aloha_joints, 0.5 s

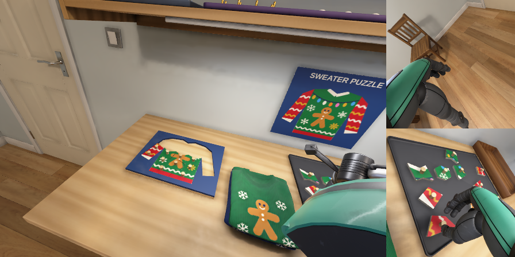R joints 68 141 -98 134 46 -63 115, 127 -602 57, 0 0 -100, -18 -98 0, 22, tips 15 29 124, 24 65 126, 6 66 125, -10 40 66, -22 39 60. L joints -16 36 65 132 54 -99 8, 300 520 166, 1 -1 -100, -91 -41 0, 96, tips 15 12 123, 21 -106 124, 4 -106 125, -13 -107 122, -28 -104 102. Torso joints 225. Base. Head -34 27. Camera 141 -51 495, 66 -50 -56, -55 -83 8
[-0.281, 0.621, 1.134, 2.302, 0.937, -1.734, 0.145, 1.00, 0.015, 0.012, 0.123, 0.021, -0.106, 0.124, 0.004, -0.106, 0.125, -0.013, -0.107, 0.122, -0.028, -0.104, 0.102, 1.186, 2.456, -1.704, 2.335, 0.809, -1.106, 2.005, 0.23, 0.015, 0.029, 0.124, 0.024, 0.065, 0.126, 0.006, 0.066, 0.125, -0.010, 0.040, 0.066, -0.022, 0.039, 0.060, 0.225, 0.000, 0.000, 0.000, -0.595, 0.469]

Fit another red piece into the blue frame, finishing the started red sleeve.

[-0.281, 0.621, 1.134, 2.302, 0.937, -1.734, 0.145, 1.00, 0.015, 0.012, 0.123, 0.021, -0.106, 0.124, 0.004, -0.106, 0.125, -0.013, -0.107, 0.122, -0.028, -0.104, 0.102, 1.188, 2.438, -1.755, 2.332, 0.757, -1.090, 2.046, 0.23, 0.015, 0.029, 0.124, 0.024, 0.065, 0.126, 0.006, 0.066, 0.125, -0.010, 0.040, 0.066, -0.021, 0.039, 0.059, 0.225, 0.000, 0.000, 0.000, -0.595, 0.470]
